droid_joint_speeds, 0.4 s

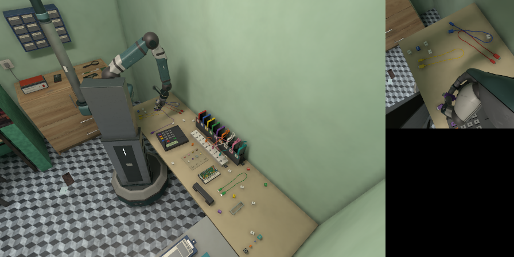R joints 73 51 124 26 -35, 125 -235 159, -55 60 -58, 56 -25 -79, 1, tips 18 37 106, 18 59 108, 7 45 63. Torso joints 806. Base. Camera -1115 -422 1249, 68 -7 -73, -8 -100 1

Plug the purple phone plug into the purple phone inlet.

[-0.10, -0.39, 0.26, -0.38, 1.12, 1.00, 0.000, 0.000, 0.000, 0.000, 0.000, 0.000, 0.000, 0.000, 0.000, 0.000, 0.000, 0.000, 0.000]
